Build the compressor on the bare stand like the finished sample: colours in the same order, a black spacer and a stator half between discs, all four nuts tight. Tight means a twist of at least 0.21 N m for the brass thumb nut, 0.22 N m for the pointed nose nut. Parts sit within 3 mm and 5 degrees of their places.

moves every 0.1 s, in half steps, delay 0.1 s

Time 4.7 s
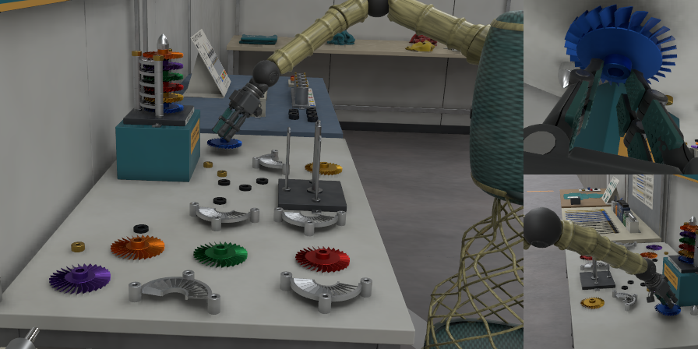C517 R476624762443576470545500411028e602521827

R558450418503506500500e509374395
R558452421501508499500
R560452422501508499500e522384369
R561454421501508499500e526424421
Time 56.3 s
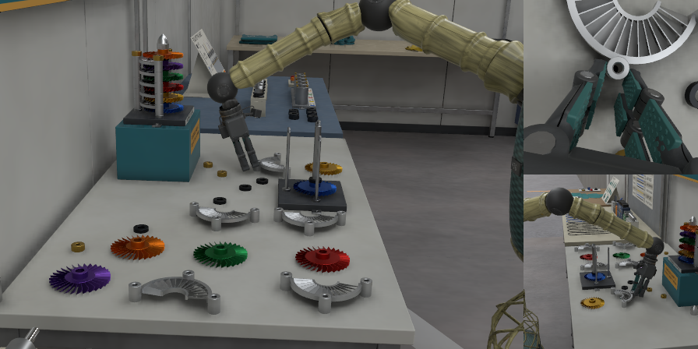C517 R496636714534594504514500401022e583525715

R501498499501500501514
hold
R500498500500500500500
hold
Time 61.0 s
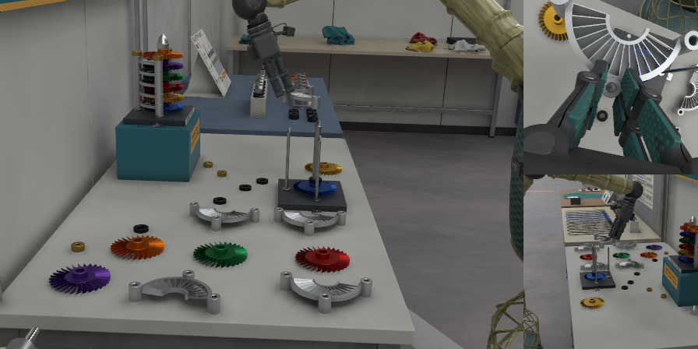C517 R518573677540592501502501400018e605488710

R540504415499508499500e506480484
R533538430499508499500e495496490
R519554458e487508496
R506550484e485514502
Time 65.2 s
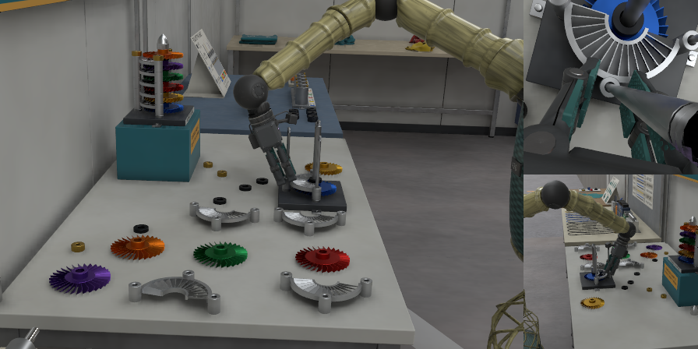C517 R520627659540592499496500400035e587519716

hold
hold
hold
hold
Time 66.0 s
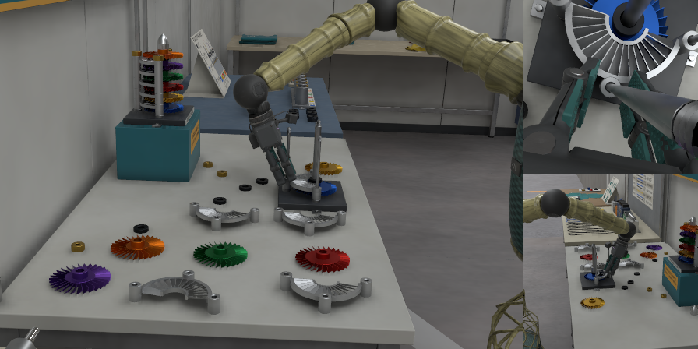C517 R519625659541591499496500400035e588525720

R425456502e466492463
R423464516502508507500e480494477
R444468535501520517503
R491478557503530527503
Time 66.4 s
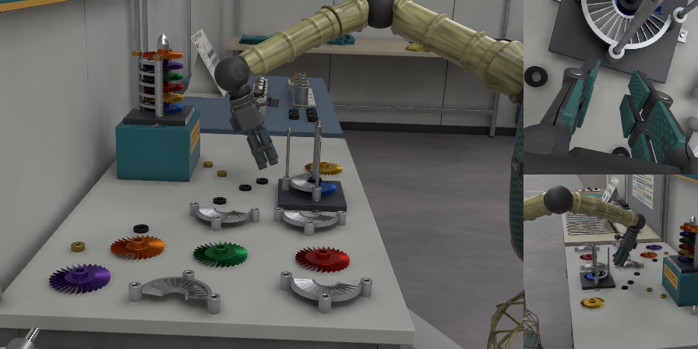C517 R508616659540592498495500400035e584523715

R537492569506538532500
R557502574509540535500e621494593
R562502572512540535504e622502586
R561504569514540532500e620504573
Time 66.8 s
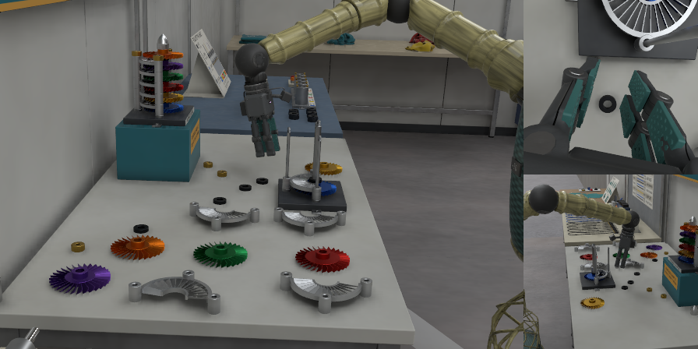C517 R510613674517598495468500405038e602521729

R563504568516540530500e613510562
R561504566520540529500e605518554
R560504568521540527503e597524548
R558506567522540526500e587526538
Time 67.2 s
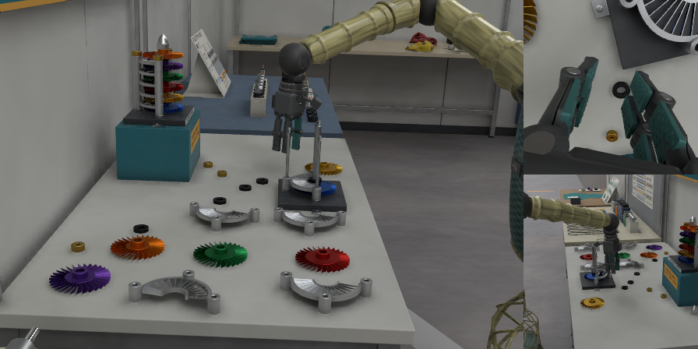C517 R523614689493600505441500419039e627523743

R558506567525540523500e574534532
R557506568528542520500e562536527
R557506568531542520503e553534521
R556506567533540517500e538528515
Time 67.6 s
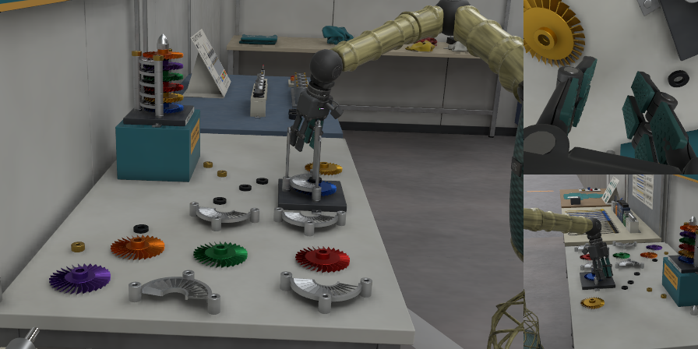C517 R536616704480594527419499441042e645531751

R554508565533540514500e522524509
R551522563533540511500
R545536557530536508500
R529542537521522503500
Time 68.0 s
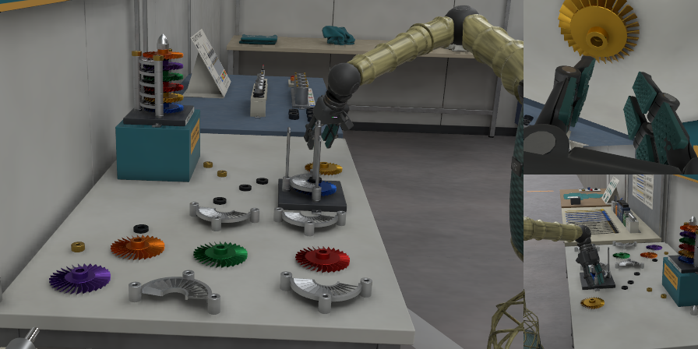C517 R546618716480584550407499464045e653537754

R512542516511510499500
R504524504
R501508501
hold
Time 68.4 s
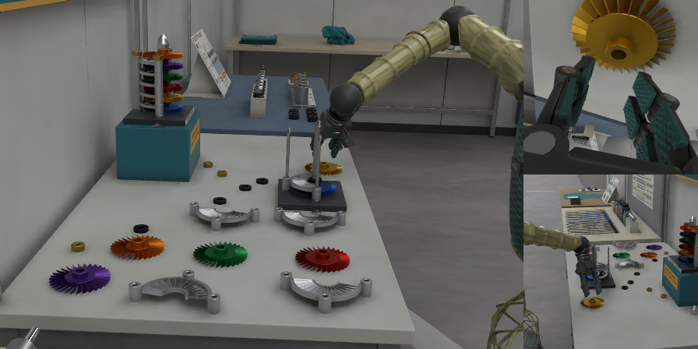C517 R552627723485577562403500477045e649537754

hold
R500512500
R500524500
R500528500
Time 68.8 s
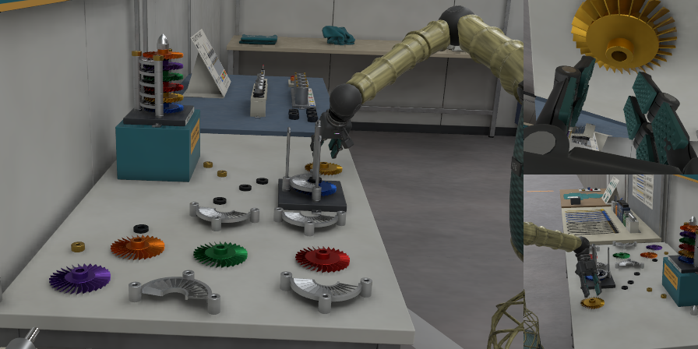C517 R552628723485577562403500477045e649537754

R499522499
R500512497
hold
hold
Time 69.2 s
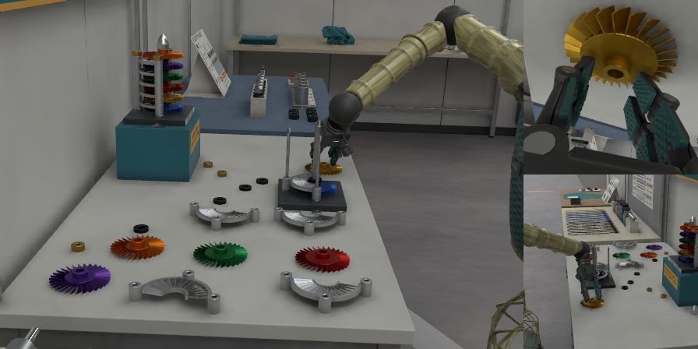C517 R551633723486577563403500477045e646537753

R500498500500500500460
R500500500500502500460
R501500499500502500460
R501498499500500500490
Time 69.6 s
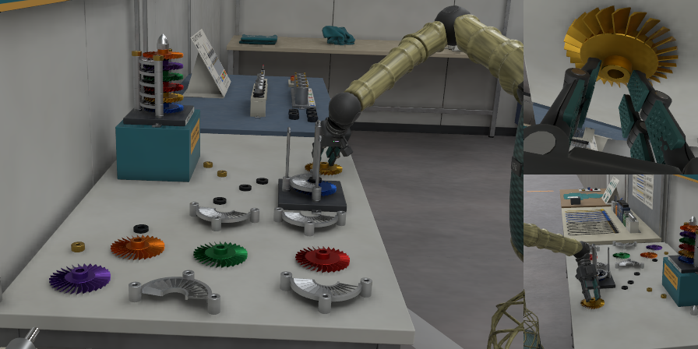C517 R552633723486577563403500478033e646537753

R500498500500498500490
R499498499500500500490
hold
hold
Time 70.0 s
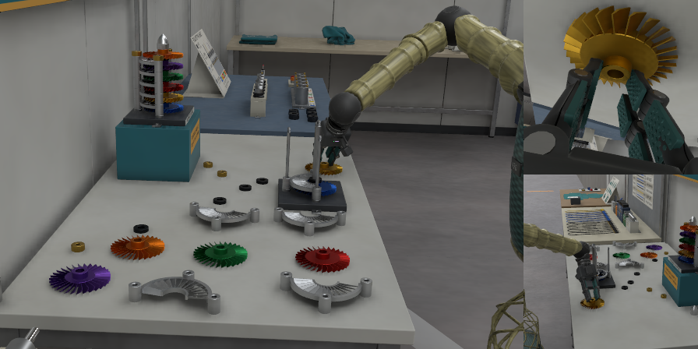C517 R552633723486577562403500478030e646537753

hold
hold
R501498499
hold
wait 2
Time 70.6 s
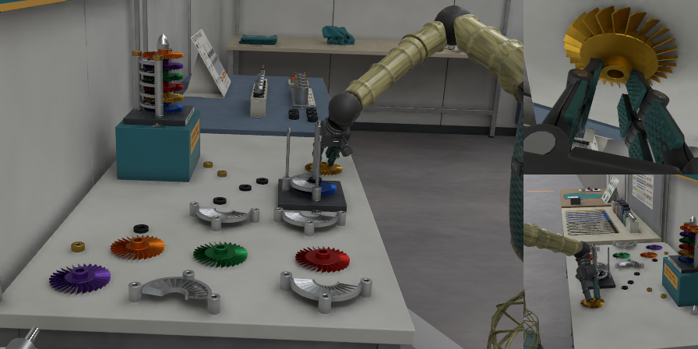C517 R552633723486577563402500478030e646537753

R499476499e514502505
R499450499e524502506
R501426499e530498506
R501410496501498499500e531494504
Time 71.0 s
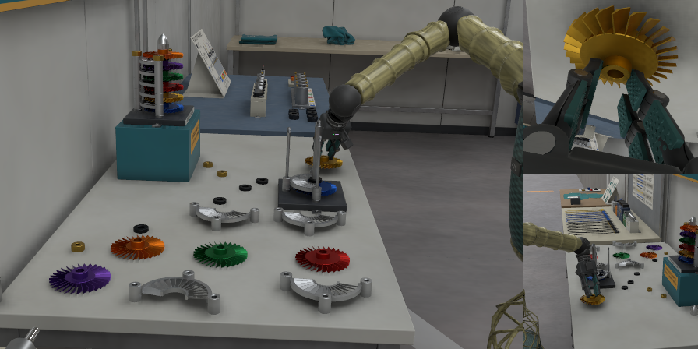C517 R551626723486577562402500478030e649538754

R499402486501494499500
R500402473500490500500
R502410456501484501500
R503420443503476500500
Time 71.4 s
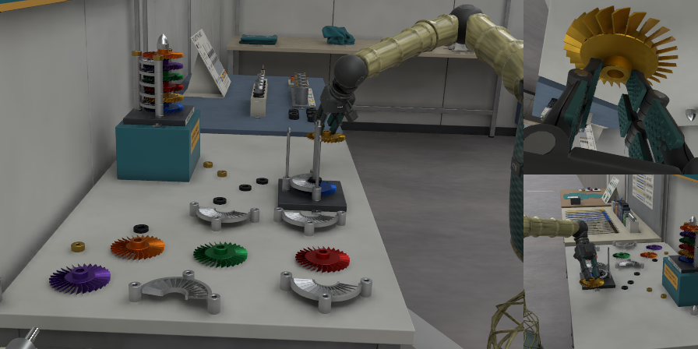C517 R551605719482577561404500472030e656536754

R501430428501468499500
R500438416500464500500e503474494
R503446413500462500500e498478493
R503450411500462500500e497478494
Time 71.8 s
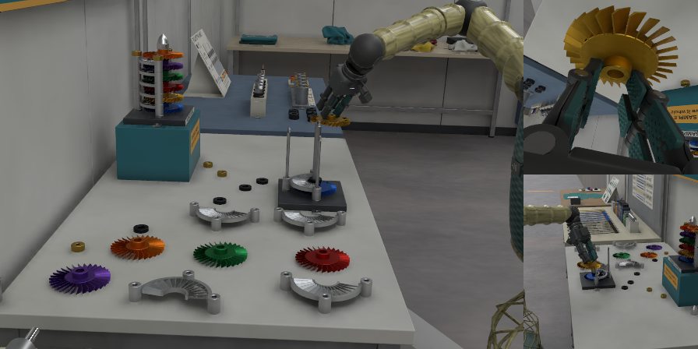C517 R552591703468576556414500450030e657530753

R501452409499460499500e491494498
R500452411499460499500e490490496
R502454415500460500500e492474490
R502458418500464500500e490480493
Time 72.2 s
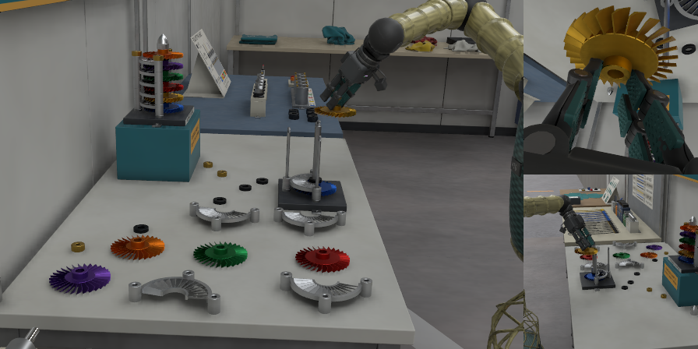C517 R552580684453577544432501427030e655526752

R502478435497472500500e487502496
R499502459497482500500e489510501
R499508480500490500500e492510503
R501502493500496500500e497504500
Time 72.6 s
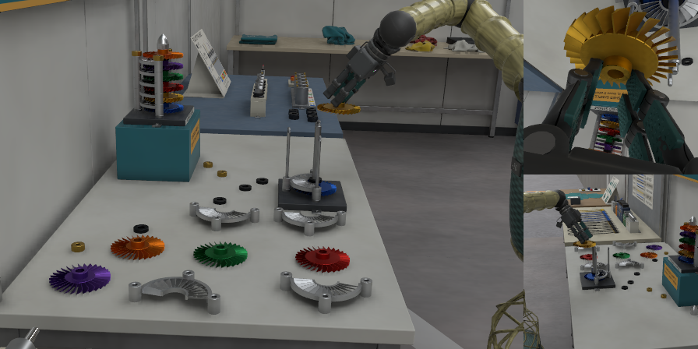C517 R553577673446577535446500416030e652524751

hold
hold
R481502483
R461504462
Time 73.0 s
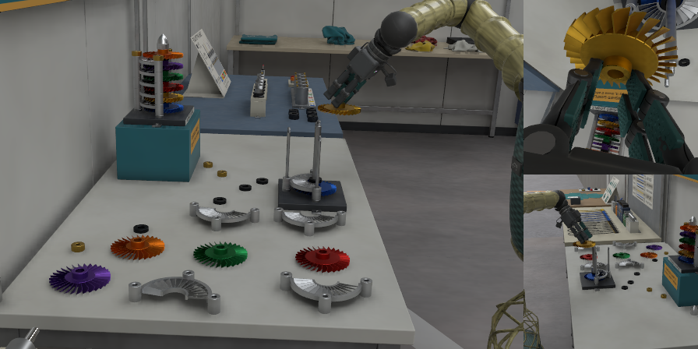C517 R552577672446577534447500415030e652525751

R445504445
R442504439
R455514451
R473528473
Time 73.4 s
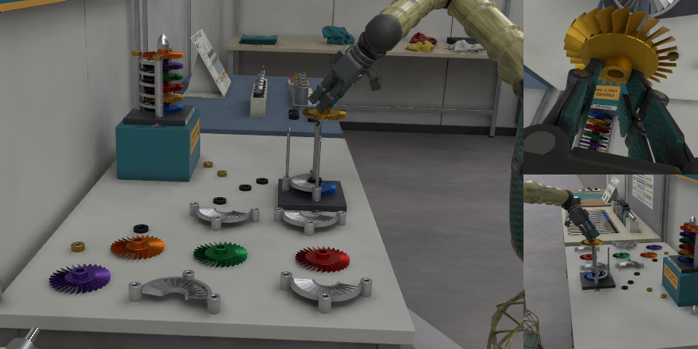C517 R542578662446577535446501416030e637510741

R490540491e473510494
R500548497e480522504
R501564499e476526503
R501580499e467528500
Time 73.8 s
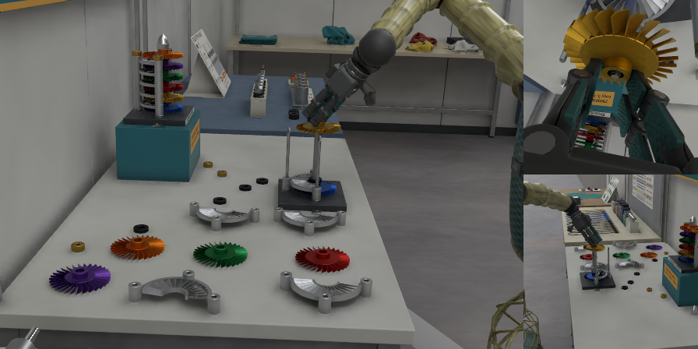C517 R538588659446577534447500415030e629510738

R501594499e462532498
R500600500e459536498
R501590499
R501574499
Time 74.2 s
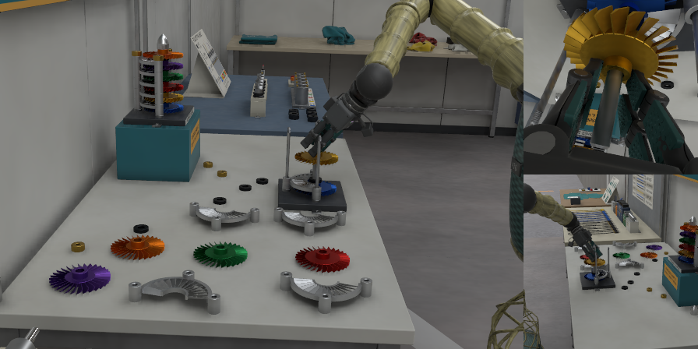C517 R538606659446577535447501415030e620517738

R501550499
R501530499
R501512499
hold
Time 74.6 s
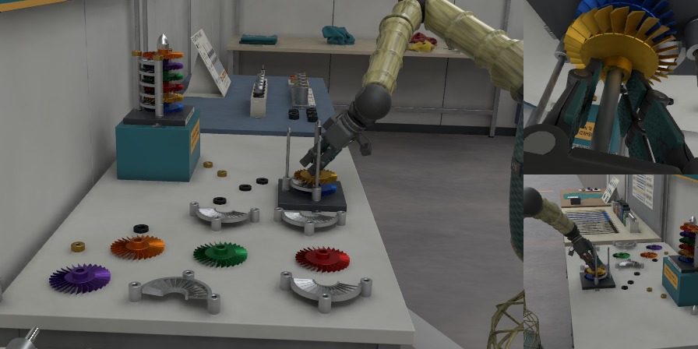C517 R538618659446577534447500415030e614521737

hold
R501498499500500500513
hold
hold
hold
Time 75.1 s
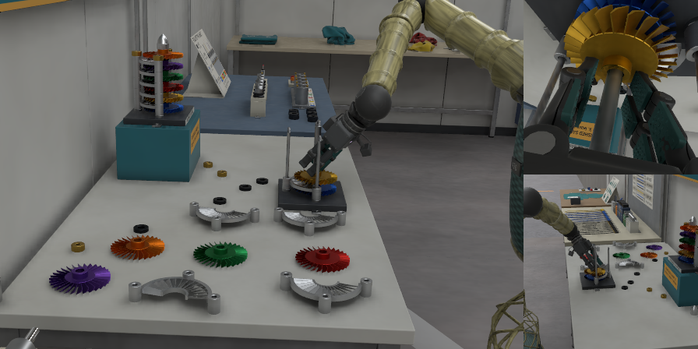C517 R538619659446577534447500415039e614521737

hold
hold
R499474499
R499446499
R501418499e539472508
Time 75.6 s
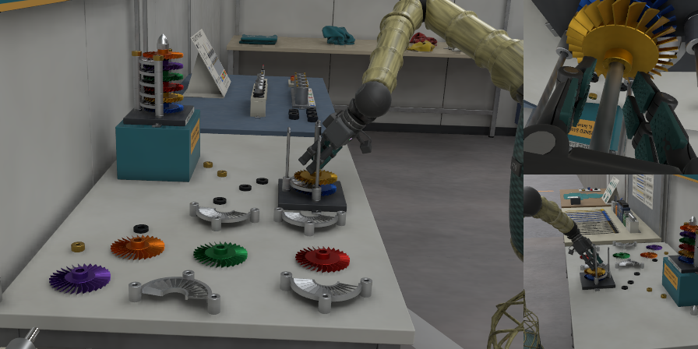C517 R538615659446577534447500415043e615520737

R501402499e544470508
R500396500
R496396499
R487398491
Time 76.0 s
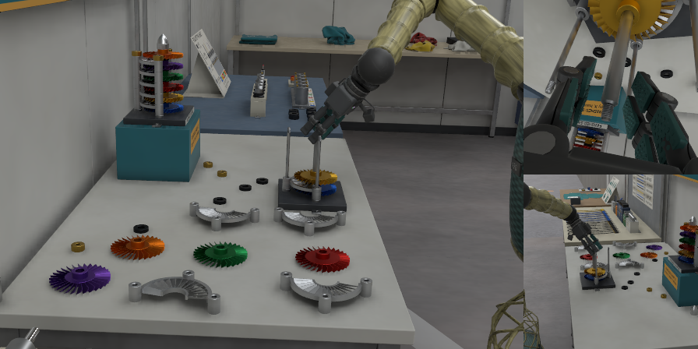C517 R538597659446577534447500415043e625513738

R472408480500502500500e500454476
R445444466500506500500e457454455
R421484453503508500503e419456435
R414516446503506500500
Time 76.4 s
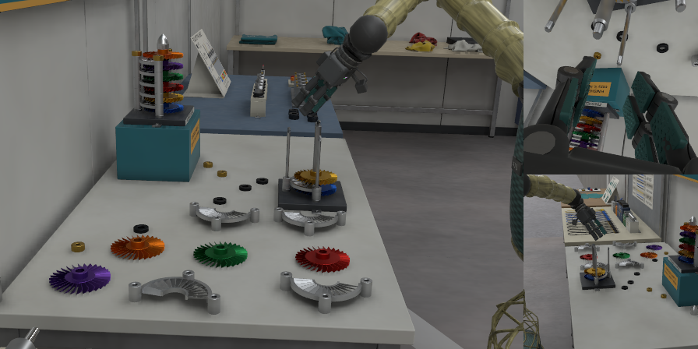C517 R530578654447577535445500417043e624504733

R415532445500506500500
R418540447499506501500
R418542447500504503500e409504431
R415542447500504503500e412512431
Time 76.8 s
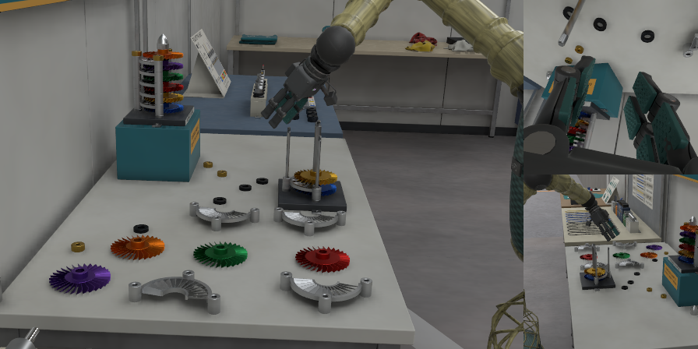C517 R511585642449577538440501420046e604498717

R415542447499506501500e416516429
R417540446499506501500e420520427
R417540446499504501500e424524429
R418542447500504503500e428528427
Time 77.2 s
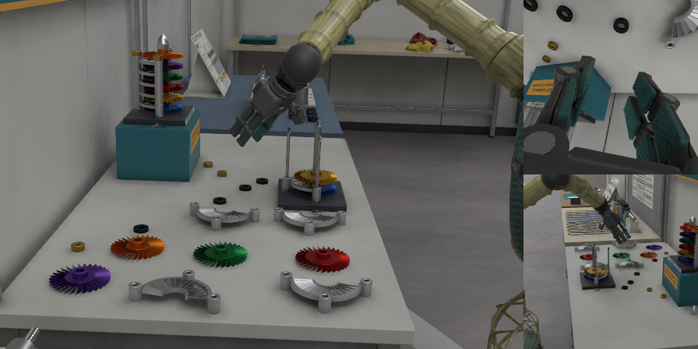C517 R495593633451577540437501422046e585501701

R417542449500504503503e430534426
R417542449500504500500e435536425
R415540447500506500500e437540424
R417540446500506503500e441544422
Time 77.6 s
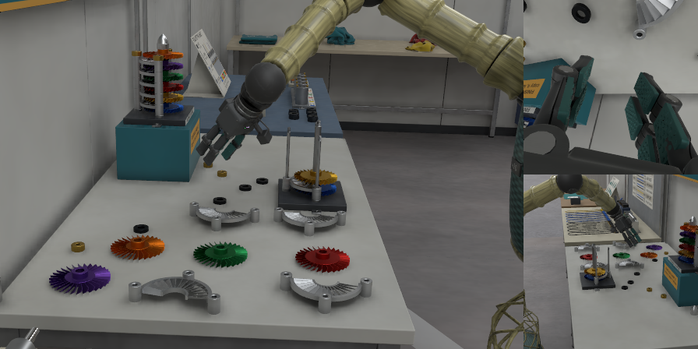C517 R475603620453577543433501425049e569507684

R417540446500504503500e445546423
R417540449500504503500e449550422
R417540449500506503500e454552420
R415542447500506503500e455560416
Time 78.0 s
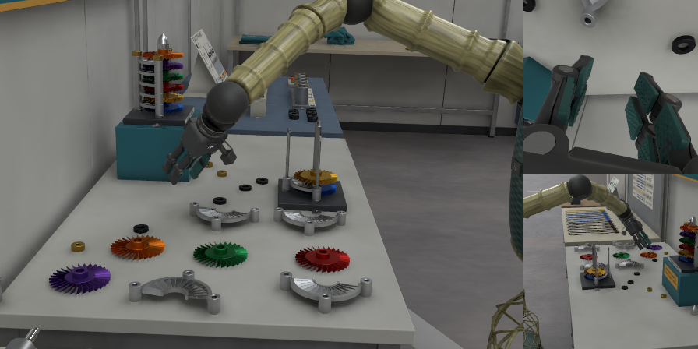C517 R456611609455577545430501429049e557518667

R417542449500504503500
R426552454500504503500
R437560462
R462558476500500503500e480558457
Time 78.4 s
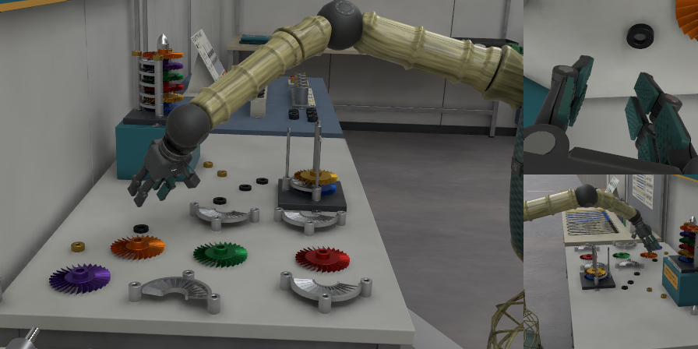C517 R439622598457577547427501432049e548531648

R484548491
R496526502
R500508503
R501500501500500500500
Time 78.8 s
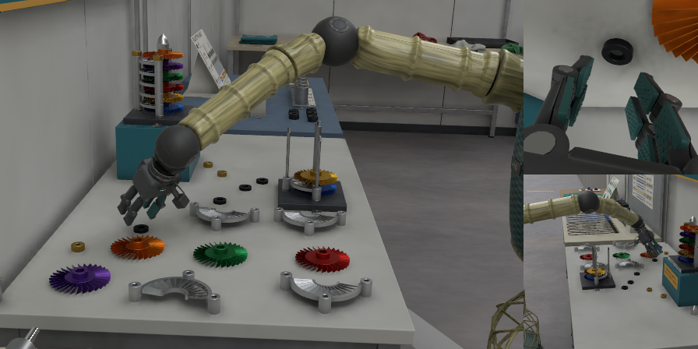C517 R436630596456577547427500432049e545540641

hold
R499502501
R500510503
R501520501
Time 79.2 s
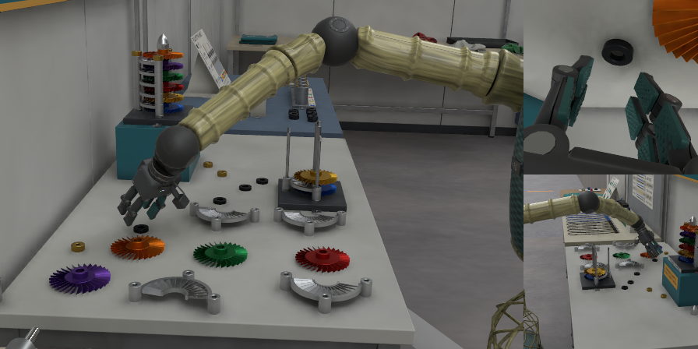C517 R436630596457577547427500432049e545540641

R501522501
R500520503
hold
hold
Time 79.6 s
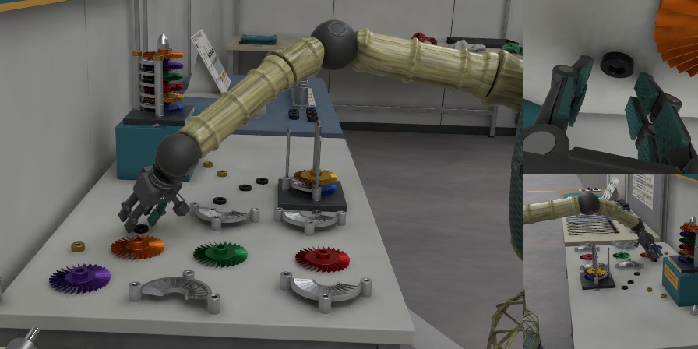C517 R436634597457577547427500432049e544542641

R501498499500500500460
R501500499500500500460
R500500500500500500460
R500500500500500500468
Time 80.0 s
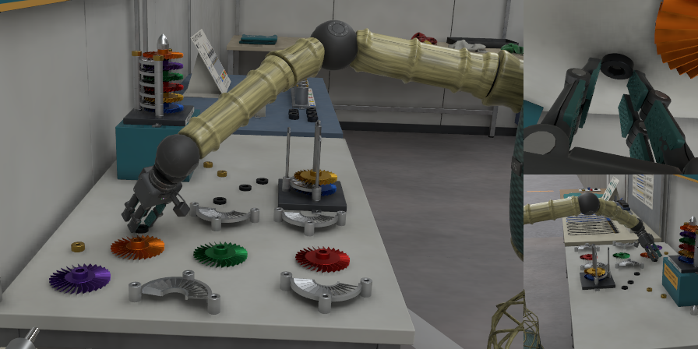C517 R436635597457577547427500432031e544542641

hold
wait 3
R507478504e505486515
R517456510500498500500e510468531
R541442526e520444553
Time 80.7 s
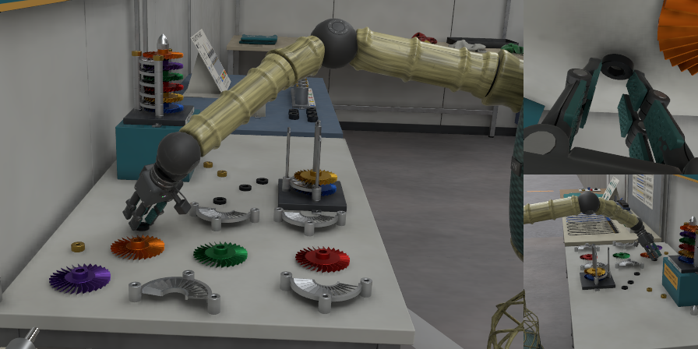C517 R437632598456577547427500432031e545541642

R566446541500496500500e529432575
R578452551500494500500e534432585
R582456553500496497500e538438583
R582456550500496497500e542442581
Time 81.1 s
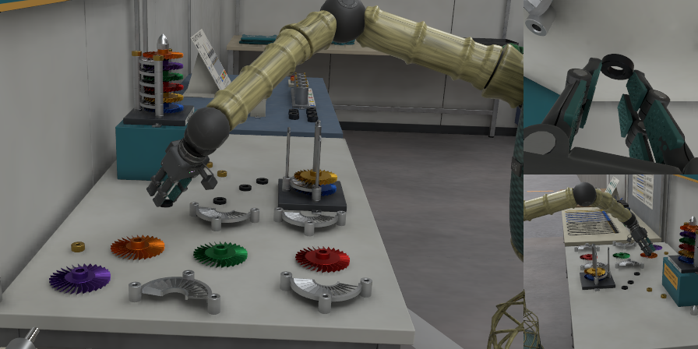C517 R451621606453576545430499429031e551528657

R583456551500496497500e546446580
R582458553500496497500e551450578
R582458553500496497500e553454578
R583458551501496499500e558454576
